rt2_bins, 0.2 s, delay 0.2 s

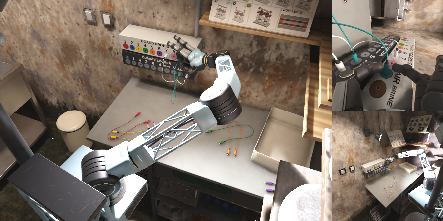R 847 121 353, 7 93 -37, -7 37 93, 20, tips 0 -23 158, 30 124 158, 0 21 160, -30 125 157. Base. Camera -249 -486 1239, 59 37 -72, 52 -85 -2

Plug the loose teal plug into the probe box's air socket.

0 124 128 128 130 124 117 221 128 128 128 128 128 128 128 128 128 128 128 128 128 128 128
